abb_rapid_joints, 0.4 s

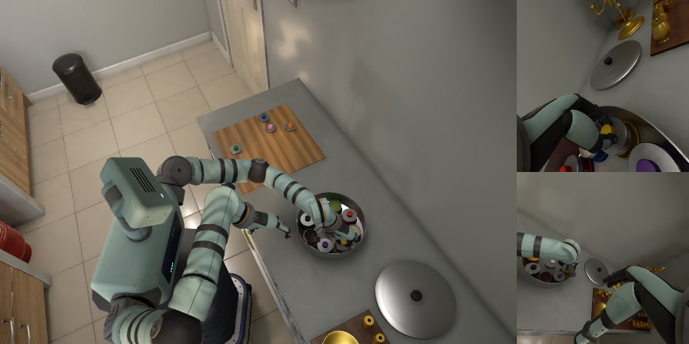R joints 144 46 -88 109 -110 97 -117, 404 21 367, 0 0 -100, 100 0 0, 81, tips 13 -10 103, 18 89 104, 3 90 105. L joints 64 34 -42 80 64 -85 61, 644 126 64, 0 0 -100, -99 17 0, 13, tips 13 -24 104, 19 -48 106, 4 -51 105. Torso joints 228. Base. Camera 489 -365 1232, -12 55 -82, 99 8 -9
T_ROB_R: MoveAbsJ [143.8,45.7,-88.2,108.5,-109.9,97.5,-117.3], vmax, fine, tool0;
T_ROB_R: g_MoveTo 80.6;
T_ROB_R: Set_thumb [12.6,-10.3,103.3];
T_ROB_R: Set_index [17.8,89.0,104.3];
T_ROB_R: Set_middle [3.4,89.6,105.3];
T_ROB_L: MoveAbsJ [63.7,34.3,-41.5,79.6,63.6,-85.2,61.1], vmax, fine, tool0;
T_ROB_L: g_MoveTo 12.9;
T_ROB_L: Set_thumb [13.3,-23.9,104.5];
T_ROB_L: Set_index [19.0,-48.2,105.7];
T_ROB_L: Set_middle [3.9,-50.6,105.3];
Set_torso [227.6];
Set_base [0.0,0.0,0.0];

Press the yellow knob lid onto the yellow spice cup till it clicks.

T_ROB_R: MoveAbsJ [143.7,45.7,-88.2,108.4,-110.0,97.4,-117.4], vmax, fine, tool0;
T_ROB_L: MoveAbsJ [62.9,33.6,-42.0,78.4,62.0,-83.2,60.3], vmax, fine, tool0;
T_ROB_L: g_MoveTo 0.2;
T_ROB_L: Set_thumb [15.6,-38.0,100.5];
T_ROB_L: Set_index [16.7,-38.6,102.5];
T_ROB_L: Set_middle [3.7,-47.2,103.6];
Set_base [0.0,0.2,0.0];
